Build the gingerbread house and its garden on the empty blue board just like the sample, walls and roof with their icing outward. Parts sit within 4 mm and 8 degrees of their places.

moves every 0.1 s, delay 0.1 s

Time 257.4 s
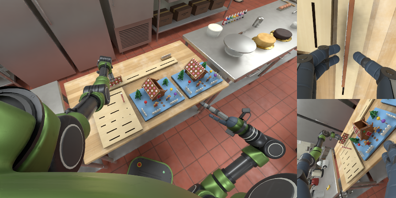C559 R570632316444536574560580506126t500425646i512574647m488574647e547656227 L420706425504600493452508587024t500521645i512480646m488480647e438624331

hold
Lt500497501i500503501m500505500
Lt500496501i500504501
Lt500495500i500505500m500506500
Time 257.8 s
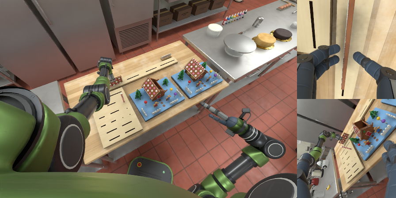C559 R570632316444536574560580506126t500425646i512574647m488574647e547656227 L420708425504600493451508587023t500520645i512480646m488481647e438624331

Lt500494500i500506500m500506500
Lt500494500i500506500m500506500
Lt500494500i500506500m500506500
Lt500494500i500506500m500506500
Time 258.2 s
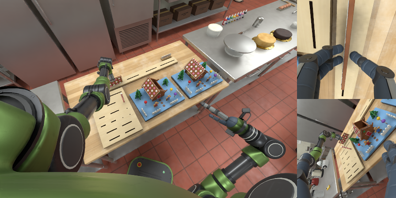C559 R570632316444536574560580506126t500425646i512574647m488574647e547656227 L420708425504600493451508587009t500514646i512487647m488488647e438624331

Lt500496500i500506500m500501500
Lt500496498i500503498m500504498
Lt500490495i500507496m500508496
Lt500485492i500511494m500513494
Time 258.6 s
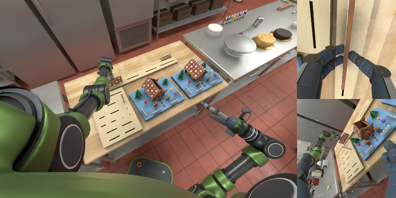C559 R570632316444536574560580507126t500425646i512574647m488574647e547656227 L420707425504600493451508587004t500511647i512490648m488490647e438624331

Lt500484492i500513494m500513494
L500497499m500513494
L500492499
L500487499
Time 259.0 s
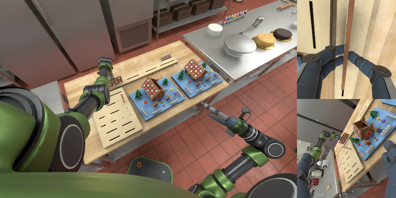C559 R570632315444536574560580506126t500425646i512574647m488574647e547656226 L420708425504600493451508587001t500509645i512491646m488491647e438624331

L500482498
L501480498
L501484498
hold
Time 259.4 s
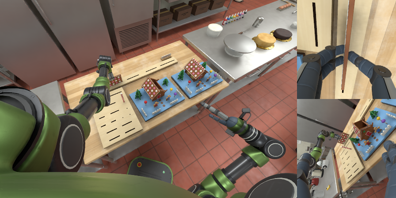C559 R570632315444536574560580506126t500425646i512574647m488574647e547656226 L420703425504600494451508587001t500509645i512491646m488491647e438626329

hold
L500497499
hold
hold
hold
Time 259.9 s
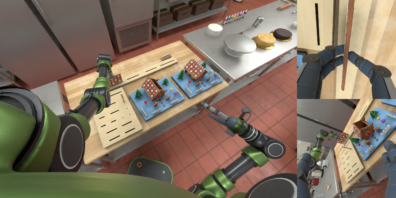C559 R570632316444536574560580506126t500425646i512574647m488574647e547656226 L420701425504600493451508587001t500509645i512491646m488491647e439627329

hold
L500498499
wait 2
L505488498500497499500
L511477497500494498500
L524467495501488496500
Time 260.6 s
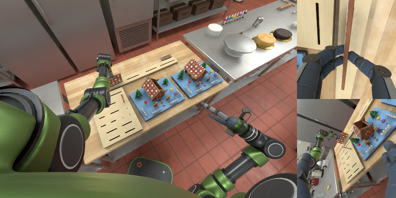C559 R570632315444536574560580506126t500425646i512574647m488574647e547656226 L421699425505600493450508586001t500509645i512491646m488491647e439627329

L538463493501481494500
L553462491501474492500
L563461489501469490500
L570463488501465489500
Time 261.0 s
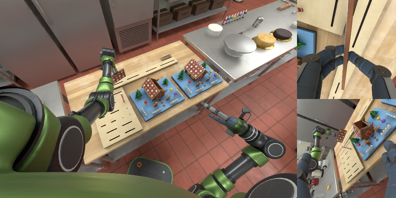C559 R570632316444536574560580506126t500425646i512574647m488574647e547656227 L434688423513599497433511573001t500509645i512491646m488491647e443631326

L573464487500464489500
L575466487498463488500
L575467486496464487500
L576468486494464486500
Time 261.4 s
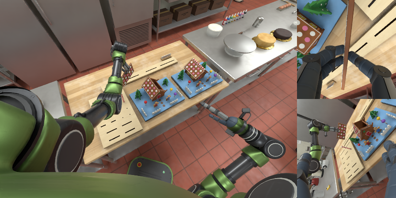C559 R570632316444536574560580506126t500425646i512574647m488574647e547656227 L458676420525597505411521541001t500509645i512491646m488491647e452632324

L576470486493465485500
L576475486491466483500
L575482486490467483500
L571494485491470484500
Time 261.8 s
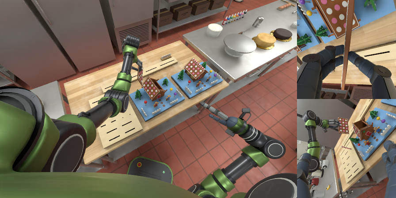C559 R570632316444536574560580506126t500425646i512574647m488574647e547656227 L483667415538592511408538502001t500509645i512491646m488491647e460629326

L566506485493473486500
L562522484496475490500
L557534484499476493500
L548540485500480495500
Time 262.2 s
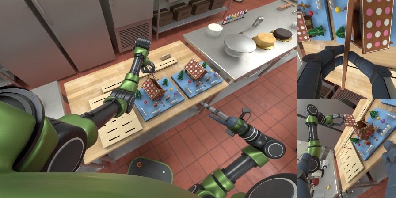C559 R570632315444536574560580506126t500425646i512574647m488574647e547656226 L505670411547587518418550471001t500509645i512491646m488491647e467628325

L536541486501484496500
L521535490501489497500
L510528492
L503516496
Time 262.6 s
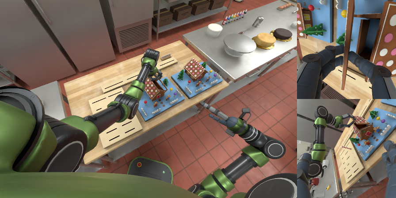C559 R570632316444536574560580506126t500425646i512574647m488574647e546656227 L516683408546585527427553458001t500509645i512491646m488491647e471632320

L500508497
hold
hold
hold
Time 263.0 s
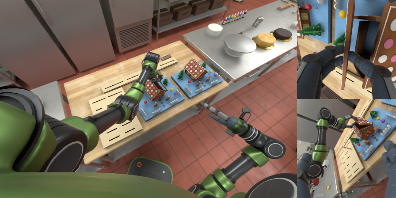C559 R570632316444536574560580506126t500425646i512574647m488574647e547656227 L517687407546584528427554457001t500509645i512491646m488491647e472633319

hold
hold
hold
L498499499
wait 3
L498502499501500499500
L498506498502500498500
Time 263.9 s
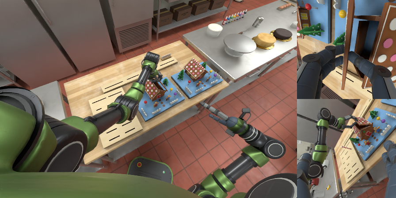C559 R570632316444536574560580507126t500425646i512574647m488574647e547656227 L517687407546584528427554457001t500509645i512491646m488491647e471633319

L498509498
L499508499
L499506499501500499500
L499503499
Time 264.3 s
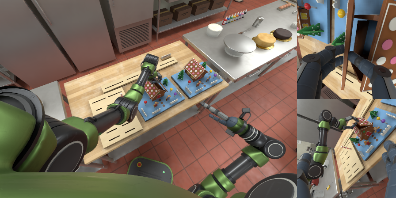C559 R570632316444536574560580507126t500425646i512574647m488574647e547656227 L517689407547583529428556458001t500509645i512491646m488491647e471634318

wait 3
Lt500493497i500507497m500507497
Lt500499500i500501500m500501500
Lt500501500i500498500m500498500
Lt500502500i500497500m500497500
Lt500503499i500496499m500496499
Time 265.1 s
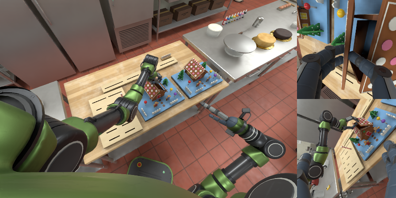C559 R570632316444536574560580507126t500425646i512574647m488574647e547656227 L516690407548583529429556458005t500511646i512489647m488489647e470634317

Lt500504500
Lt500503500m500497500
hold
L498498498
